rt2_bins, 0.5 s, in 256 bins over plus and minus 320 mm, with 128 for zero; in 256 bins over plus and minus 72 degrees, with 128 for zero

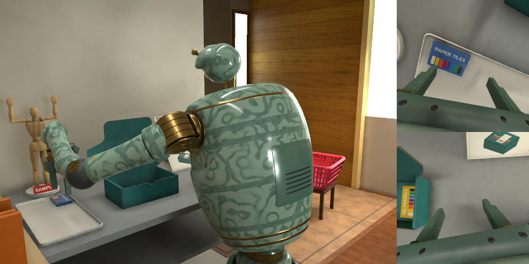R 490 -113 880, 41 10 -91, 24 -97 0, 75. L 606 439 790, 0 -2 -100, -99 -17 0, 99. Base. Camera -623 766 1209, 77 -62 -18, -63 -78 -2

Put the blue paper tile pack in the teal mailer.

0 128 128 128 128 128 128 81 139 127 123 128 129 115 26 128 128 128
